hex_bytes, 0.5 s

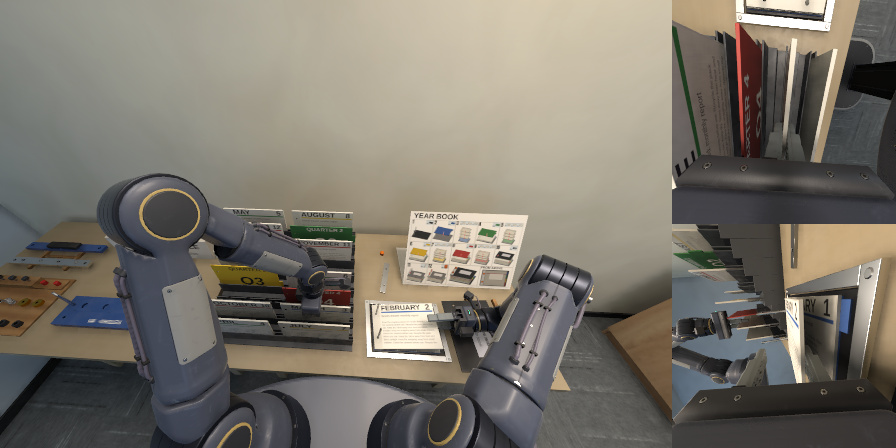R 311 745 298, -97 22 5, 22 97 -1, 50. L -62 661 303, 0 100 0, -6 0 -100, 5. Base. Camera 1594, 0 70 71, 100 0 0

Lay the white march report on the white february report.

8167D958283681D702BF080A7CF4147257EE7FBFFF800800800
